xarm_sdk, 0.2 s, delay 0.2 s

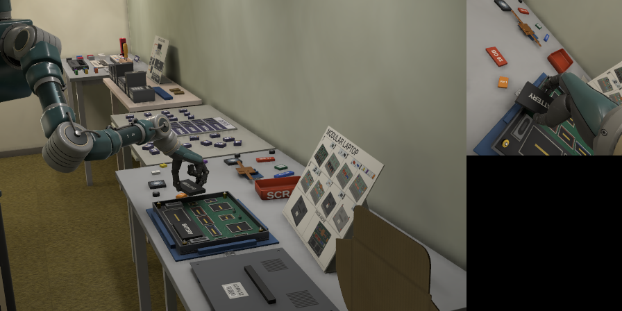R 381 -385 77, 0 0 -100, 96 -29 0, 50, tips 15 13 124, 24 78 125, 6 78 125, -10 42 56, -22 42 51. Base. Camera -902 -1751 704, 71 65 -28, 67 -74 -4
arm.set_servo_cartesian([380.7, -385.0, 76.7, 180.0, -0.2, 72.9])
arm.set_gripper_position(443)
arm.move_thumb(15.0, 13.0, 124.5)
arm.move_index(24.2, 78.0, 125.2)
arm.move_middle(6.0, 78.0, 125.2)
arm.move_ring(-10.5, 42.0, 56.3)
arm.move_little(-22.0, 42.1, 51.3)
base.move(0.0, 0.0, 0.0)

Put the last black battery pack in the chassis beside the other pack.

arm.set_servo_cartesian([293.9, -428.5, 66.8, 180.1, 0.1, 61.8])
arm.set_gripper_position(312)
arm.move_thumb(15.3, 26.0, 123.1)
arm.move_index(23.7, 71.8, 124.4)
arm.move_middle(5.8, 72.5, 124.2)
arm.move_ring(-10.7, 42.2, 56.2)
arm.move_little(-21.6, 42.1, 51.1)
base.move(0.0, -0.1, 0.0)
